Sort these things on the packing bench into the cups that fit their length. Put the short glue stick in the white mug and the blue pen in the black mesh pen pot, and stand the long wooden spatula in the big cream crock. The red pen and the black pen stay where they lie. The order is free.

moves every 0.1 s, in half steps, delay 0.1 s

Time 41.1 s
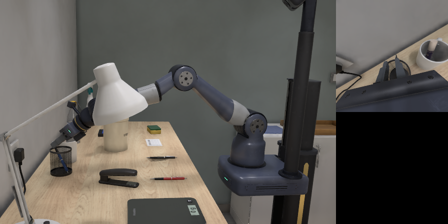C511 R394592546425565513517500599020e515523559

R543436495
R553424494500500500540
R556416491500500500540
R553422494500500500540
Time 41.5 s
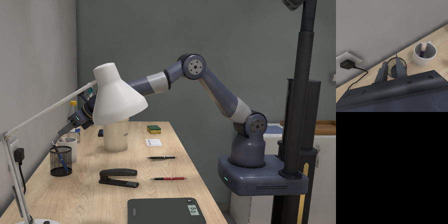C511 R403578544424564513517500599029e523512559

R546434494500500500540
R533452497500500500540
R519474499500500500539
R506490501
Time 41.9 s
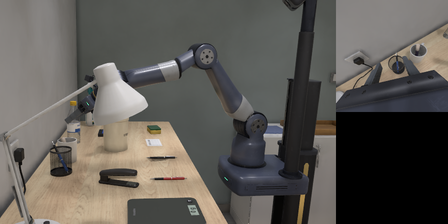C511 R411565543424564513516500599065e533502560

hold
hold
hold
hold
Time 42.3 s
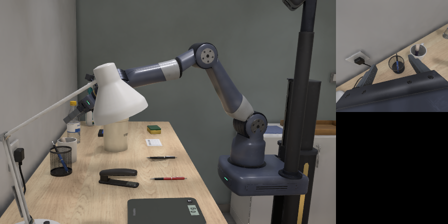C511 R411565543424564513516500599090e533502561

hold
hold
hold
hold
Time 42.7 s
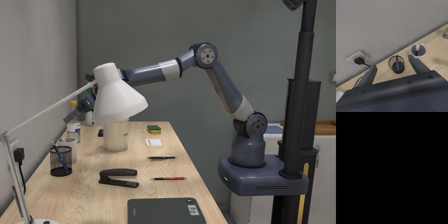C511 R411565543424564513516500599090e533502561

hold
hold
hold
hold
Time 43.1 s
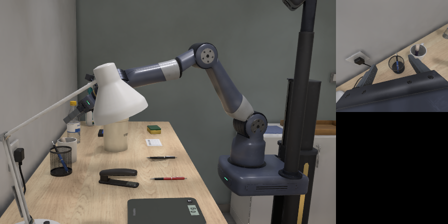C511 R411565543424564513516500599090e533502561

done
